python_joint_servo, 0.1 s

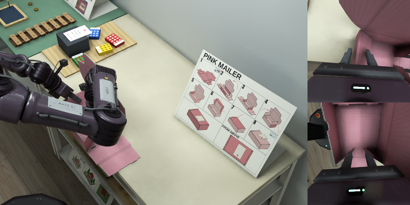R joints 60 36 -89 97 -69 -22 52, 408 -98 871, 0 11 -99, 100 5 1, 40. L joints 4 39 -51 112 -7 -59 74, 423 93 862, 51 -12 -85, 5 -98 17, 43. Torso joints 846. Base. Camera -63 -1048 2090, 43 54 -73, 78 -62 0
right.servo_j([1.048, 0.629, -1.555, 1.692, -1.208, -0.390, 0.911])
right.gripper.move(0.040)
left.servo_j([0.075, 0.676, -0.890, 1.950, -0.119, -1.038, 1.295])
left.gripper.move(0.043)
torso.move(0.846)
base.move(0.000, 0.000, 0.000)

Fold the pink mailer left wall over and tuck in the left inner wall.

right.servo_j([1.044, 0.626, -1.562, 1.680, -1.205, -0.390, 0.898])
right.gripper.move(0.041)
left.servo_j([0.139, 0.657, -0.996, 1.889, -0.022, -1.091, 1.235])
left.gripper.move(0.040)
